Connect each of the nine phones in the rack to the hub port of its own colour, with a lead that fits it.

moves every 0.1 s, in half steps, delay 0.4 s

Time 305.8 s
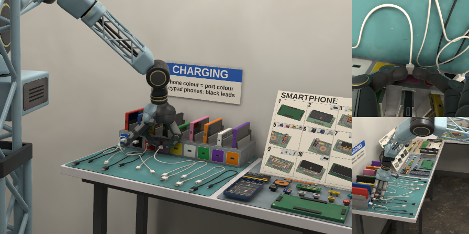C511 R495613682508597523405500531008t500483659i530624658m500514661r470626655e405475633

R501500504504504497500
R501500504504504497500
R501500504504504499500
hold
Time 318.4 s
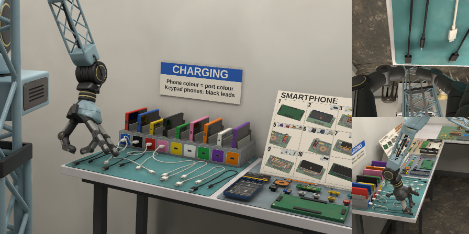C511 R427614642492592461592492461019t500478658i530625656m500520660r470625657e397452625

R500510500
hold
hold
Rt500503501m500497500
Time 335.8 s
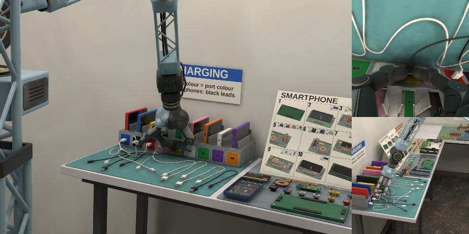C511 R507614676510593536406498533008t500483659i530626655m500514661r470625656e482455588

hold
hold
hold
hold
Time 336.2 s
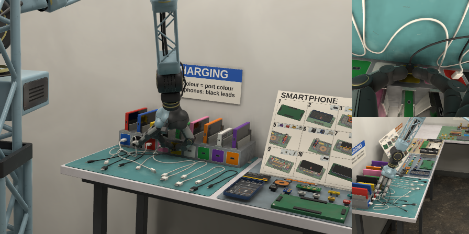C511 R507614676510593536406498533008t500483659i530626655m500514661r470626656e482455588

R502500502
hold
R502502502
hold
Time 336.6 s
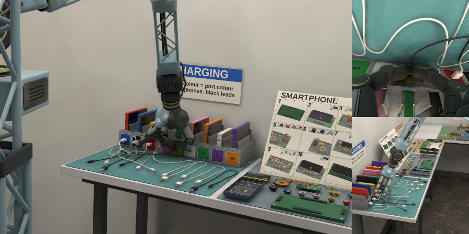C511 R507614676510593536406498533008t500483659i530626655m500514661r470626656e482455588

R500500502
hold
R501500504
hold
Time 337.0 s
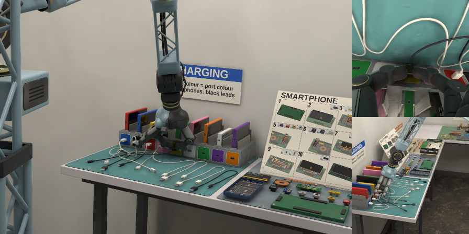C511 R507614676510593536406498533008t500483659i530626655m500514661r470626656e482455588

hold
hold
hold
hold
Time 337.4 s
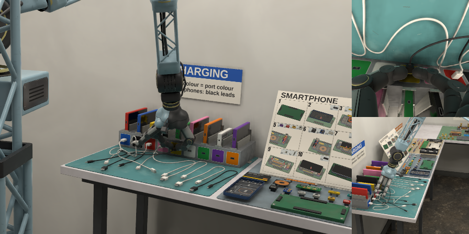C511 R507614676510593536406498533008t500483659i530626655m500514661r470626656e482455588

hold
hold
hold
hold
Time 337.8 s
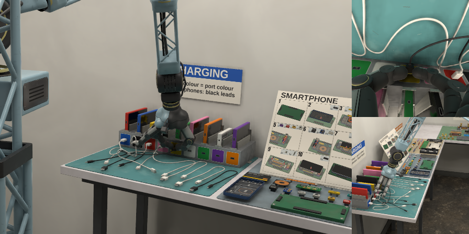C511 R507614676510593536406498533008t500483659i530626655m500514661r470626656e482455588

hold
hold
hold
hold
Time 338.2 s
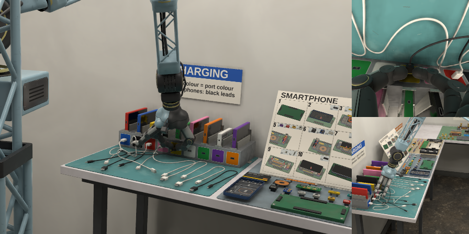C511 R507614676510593536406498533008t500483659i530626655m500514661r470626656e482455588

hold
hold
hold
hold
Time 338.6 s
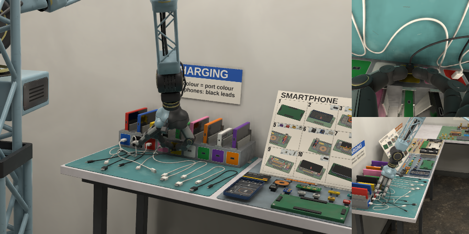C511 R507614676510593536406498533008t500483659i530626655m500514661r470626656e482455588

hold
hold
R503500505498502500500
R503500505496500501500
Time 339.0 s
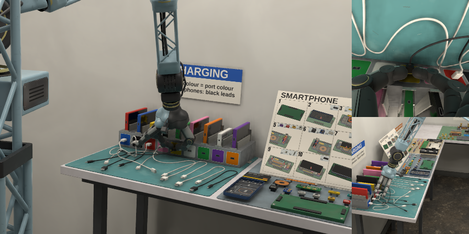C511 R507614676510593536406498533008t500483659i530626655m500514661r470626656e482455588

R503500505496498499500
hold
R501500506499502496500r500503497
R501502504503502495500r500502498
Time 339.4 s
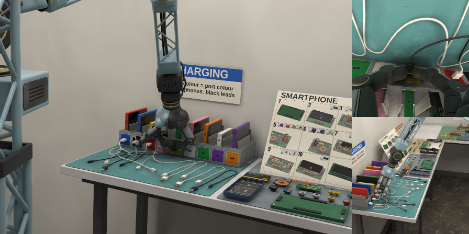C511 R507614676510593535406498533008t500483659i530626655m500514661r470626656e482455588

R501502504504502497500r500505495
R501502504504504501500
R503500504501504504500
R503498504499502504500
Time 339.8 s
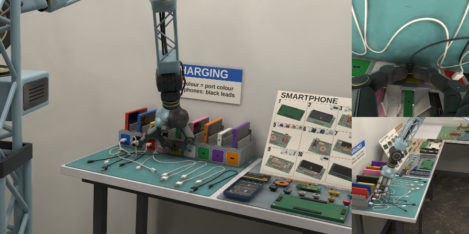C511 R507614676512593534405500532008t500483659i530626655m500514661r470627655e480454590

R503498504496500501500
R503498504496498499500
Rr500494506
R503500504502500498500
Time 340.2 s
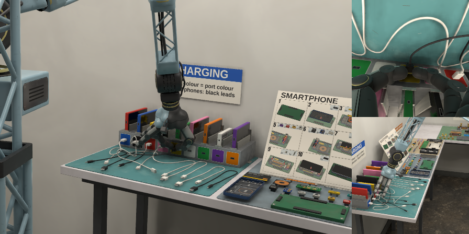C511 R507614676511593535406498533008t500483659i530626655m500514661r470631651e482455589

hold
R501500504502502500500r500495504
hold
Rr500495504
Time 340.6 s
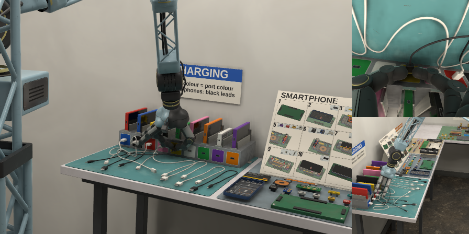C511 R507614676511593534405499532008t500483659i530626655m500514661r470628653e481455589

hold
hold
R499500496500504500500
R496498489
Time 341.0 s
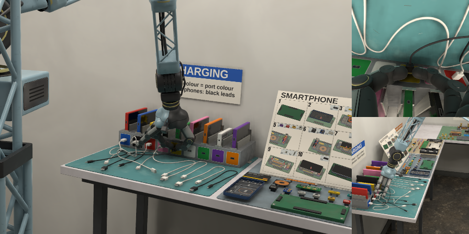C511 R507614676511593535405499532008t500483659i530626655m500514661r470626655e481455589

R489492478r500501499
R487484468r500502499
R486476462500506502500r500503498
R484476454498514502500
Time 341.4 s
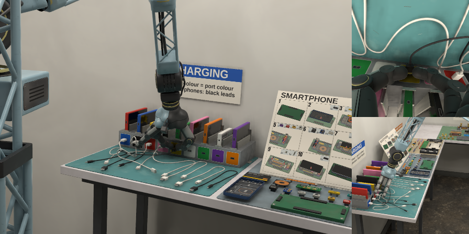C511 R506614675511593535406499533008t500483659i530626655m500514661r470623657e480454590

R486480452498520502500
R486486452499524504500
R488494453499526504500
R490498453499528504500
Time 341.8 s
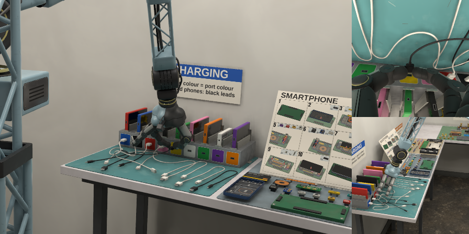C511 R504610668512593535407498536008t500483659i530626655m500514661r470627655e477448589

R489502455499530504500
R489506455499532504500
R491514457499530504500
R492520461500528502500
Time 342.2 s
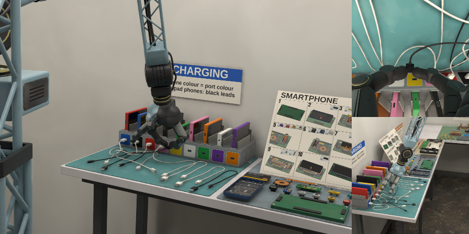C511 R501607657516593532417495555008t500483659i530626655m500514661r470626656e465439592

R493530467500524502500
R495538477500516500500
R499538484498508500500
R499532494
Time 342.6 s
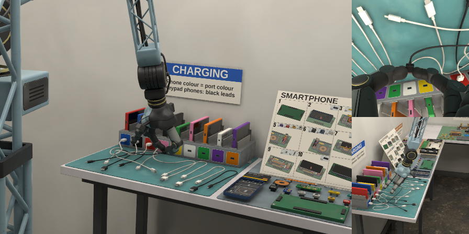C511 R499610647520594528432493573008t500483659i530626655m500514661r470626656e457438598

R500522498500500500500
R498516500
R498508500
hold
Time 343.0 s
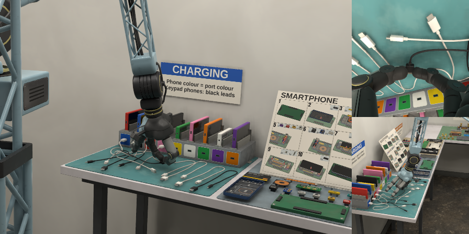C511 R498618644521594526438492578008t500483659i530626655m500514661r470626656e455443603

hold
hold
R500500500
hold
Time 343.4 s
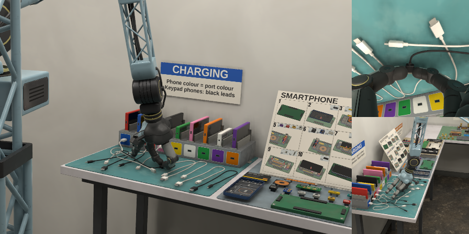C511 R498620644521594527437492578008t500483659i530626655m500514661r470626656e455445605

hold
hold
hold
hold
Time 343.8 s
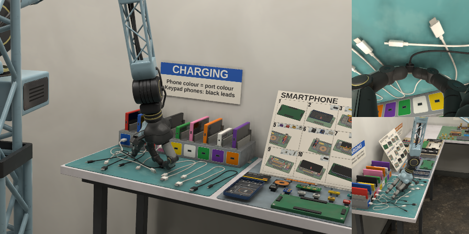C511 R498620644521594527437492578008t500483659i530626655m500514661r470626656e455445605

hold
hold
hold
hold
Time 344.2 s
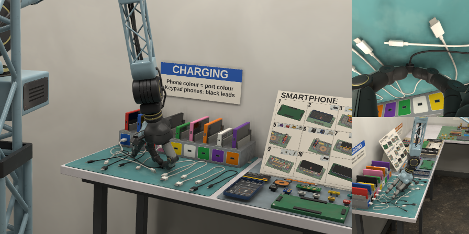C511 R498620644521594527437492578008t500483659i530626655m500514661r470626656e455445605

hold
R500496500500508500500
R502494500498518502500
R502492500498530502500
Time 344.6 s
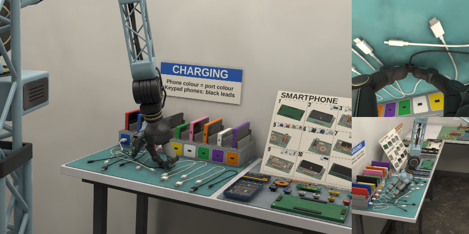C511 R498620644521594527437492578008t500483659i530626655m500514661r470626656e455445605

R504492499498538502500
R502494500498544500500
R502496500498546500500
R502500500498544498500
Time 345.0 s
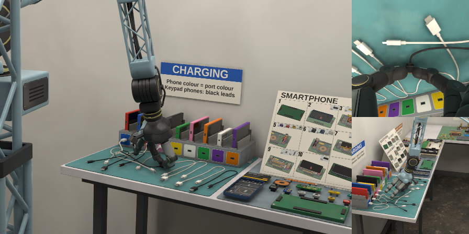C511 R499619644523594523448492585008t500483659i530626655m500514661r470626656e452445606

R504504497498544498500
R502506500499542496500
R502506500501538496500
R500508500501528496500
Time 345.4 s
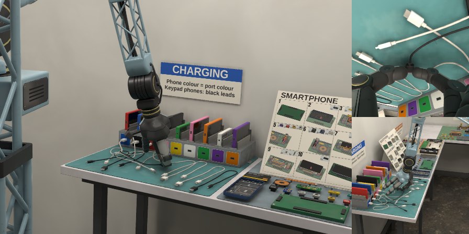C511 R499618643529595514479492597008t500483659i530626655m500514661r470626656e442446612

R502506500500518498500
R504502499500510498500
hold
hold
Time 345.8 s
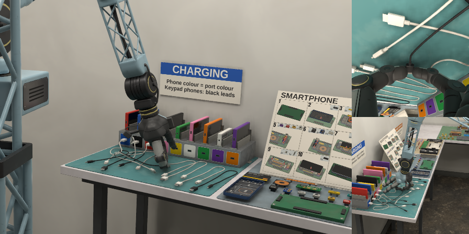C511 R500619643533594506504492600008t500483659i530627655m500514661r470626656e434449617

hold
Rt500501499i500497503m500501499r500498501
R502500500t500498498m500505498
Rt500495499i500497503m500508498
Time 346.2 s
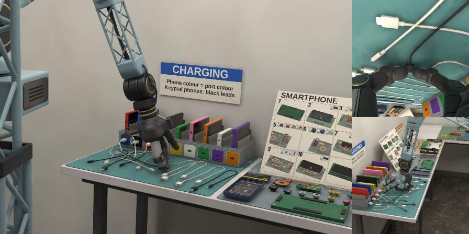C511 R500619643534594505509492599008t500483659i530627654m500514661r470626656e431451619

Rt500494499i500497503
Rt500496500m500503500r500501500
Rt500499500
R498500500i500498502
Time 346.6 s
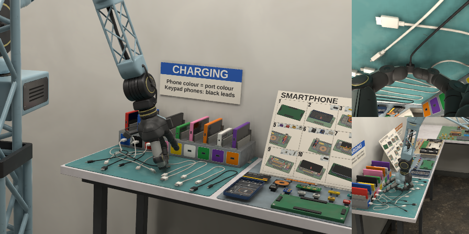C511 R500619643534594505509492599010t500482658i530626656m500516660r470624657e430451619

R498502500500502498500i500498501
R496504501499502494500
R494506501499502494500i500501499
R494504501501500494500i500502498
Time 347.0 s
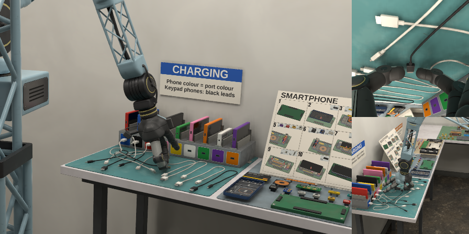C511 R500620643534594504510492599019t500478658i530624658m500520659r470625656e430451619

R498504500i500503497
R496504501501500496500i500505496
Ri500508493
Ri500506494
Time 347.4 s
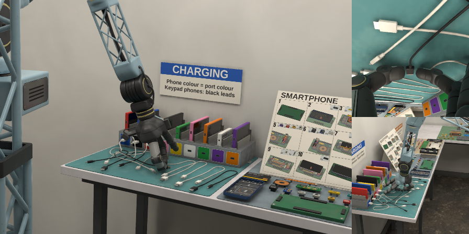C511 R499620643538592504510492599019t500478658i530620662m500520659r470625657e424454622

Ri500504496
Ri500501499
R498502500t500499501
hold
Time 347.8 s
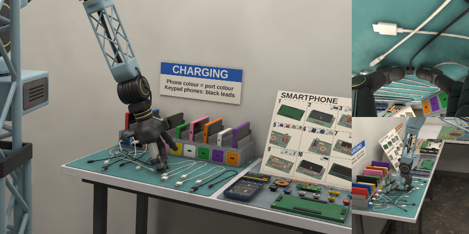C511 R499621643540592504510491599019t500478657i530623659m500520659r470625657e422455623

R500500500
R502498500
R504498499
R504498499
R502500500
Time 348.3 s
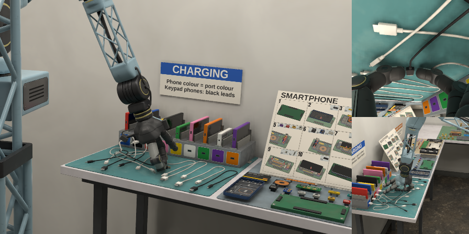C511 R499621643540592504510491599019t500479657i530625657m500520659r470625657e421455624

R502502500
hold
R500502500
hold
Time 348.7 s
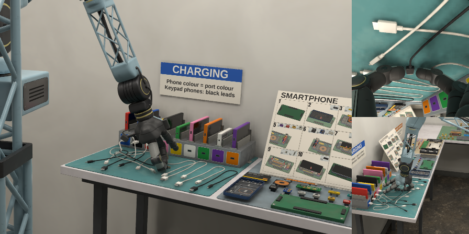C511 R500620643540592504510491599019t500478658i530625657m500520659r470625657e422454623

Ri500499501
Rt500501500i500499500m500499500
Rt500505500m500496500
hold
Ri500501500m500496500
Rt500503500m500496500
Rt500503500m500496500
Rt500499500m500498500
Rt500502499i500497503m500495498r500497502
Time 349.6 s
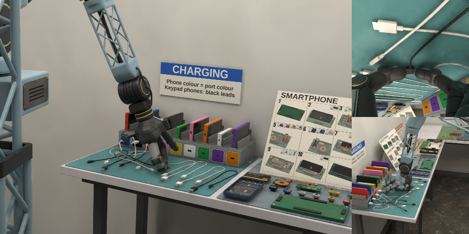C511 R499621643540592504510491599012t500482657i530624657m500517659r470625657e422455624

Ri500495504r500496504
Ri500495505r500495504
Rt500503498i500495504m500494497r500492506
Rt500504498i500492506r500492506
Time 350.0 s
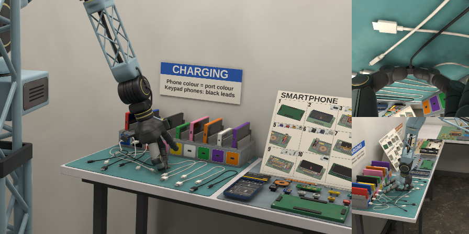C511 R499621643540592504510491599010t500483658i530625657m500515660r470625657e422455624

Rm500493497r500492506
Ri500492506m500494497r500492505
Ri500492506m500493497r500492505
Rt500505498m500492496r500492505
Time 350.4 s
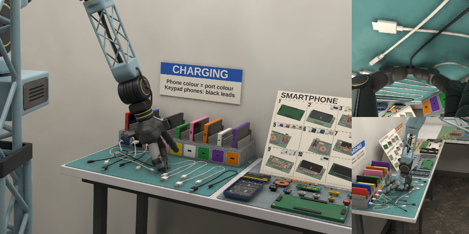C511 R499621643540592504510491599009t500483658i530619661m500515660r470617663e422455623

Rt500506497i500492506m500491495r500492505
Rt500507497m500489495r500492505
Rt500508496m500488494r500493504
R502498498497500496500i500492506
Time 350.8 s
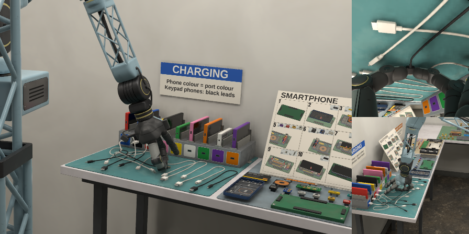C511 R499620643540592505510490599009t500483658i530617664m500515660r470608669e422455623

R502494498497500495500
R500490498496500491500
R498486498498500488500
R498482498497502486500
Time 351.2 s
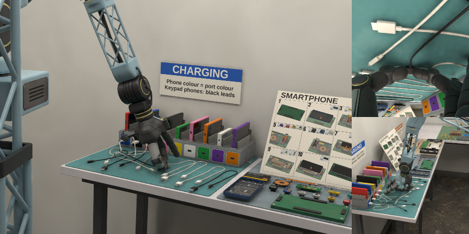C511 R499620643540592505510490599009t500483658i530615665m500515660r470599675e421454624

R498480500497502486500
R498482502498500488500t500507496m500489494r500499500
R500486500498500490500m500490495
R500492500498500492500t500504498m500493497r500498500
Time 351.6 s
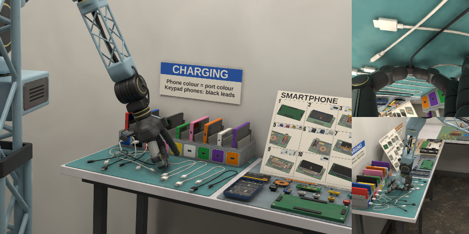C511 R499618643546589504509490599008t500483658i530609670m500515660r470597676e410457626

R500496500m500494497
Ri500501499r500501500
Rr500502499
hold
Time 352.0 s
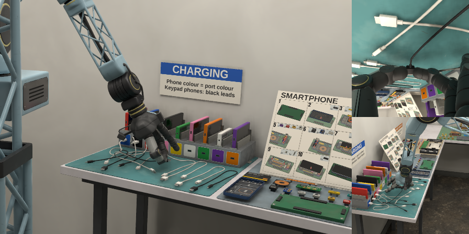C511 R500614643552585503509491599008t500483658i530608670m500515660r470596676e400460628

hold
hold
hold
R500492500t500506497i500506496m500490495r500503499
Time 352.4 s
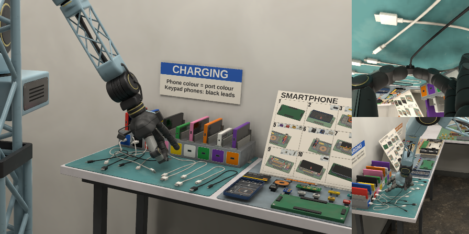C511 R500614643553585502509492599009t500483658i530605672m500515660r470597675e399460629

R500484500t500510495m500485492
R498476502500496500500t500510494i500505497m500484491r500501500
R499472506498490502500t500511494i500503498r500497501
R500474510495482507500t500512493i500501499m500482489r500496502
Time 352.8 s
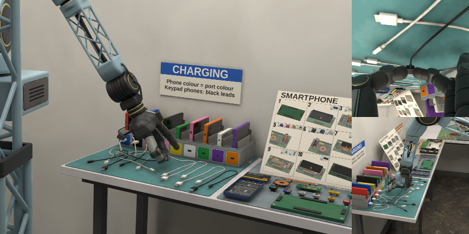C511 R499613643553584502509492599008t500483658i530605672m500515660r470598675e399460628

R502480510492474510500t500514492m500479487
R502486510492468510500t500516490i500499500m500476484r500498501
R502488510492466510500t500518489i500497502m500473482
R502490510494466509500t500520487i500495503m500470479
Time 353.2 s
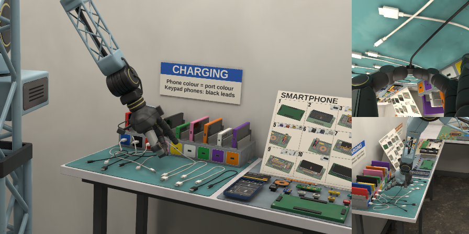C511 R499609644552585504504493600008t500483659i530608670m500515660r470597675e400455627

R502492510494466509500
R501494512494466509500t500520486i500499501m500469478r500501500
R501494512496466509500i500499500
R502496510497466507500t500521485i500500499m500468477
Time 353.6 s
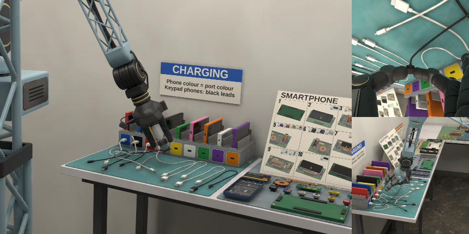C511 R499606647544589511477499597008t500483659i530605672m500515660r470595676e416444619

R502496512497464507500i500502499m500468476r500499500
R501496512497464507500i500498501
R504498511499464506500
R504498511501464506500i500499500
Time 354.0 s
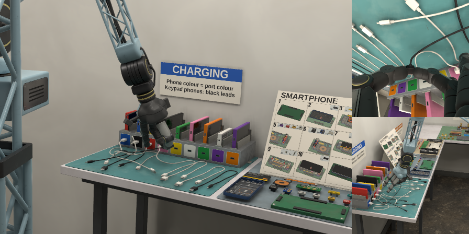C511 R499605649535592517453501588008t500483659i530602673m500515661r470596676e430438611

R503498514501464506500i500499500
R503500514501464504500i500498501
R503502516501466504500
R504502518503466504500i500497501
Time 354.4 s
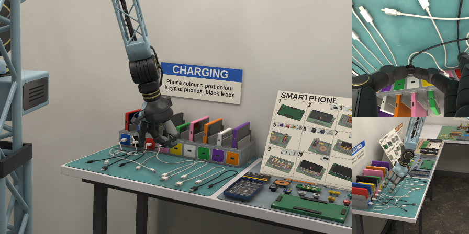C511 R500604652526593524431501572008t500483659i530601674m500515661r470595676e446435602

R508502517505466503500
R508504521505466503500
R509506525504470501500i500497501r500499500
R512508526504480501500
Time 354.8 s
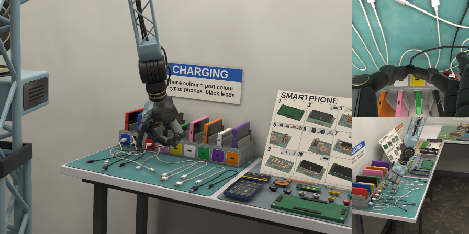C511 R500605656517594530414499551008t500483659i530599675m500515661r470595676e462436592

R510508527
R508508521502498502500t500520486i500498501m500469478
R508506517t500517489i500496502m500474483r500497502
R504504509t500514491i500492503m500479487r500493503
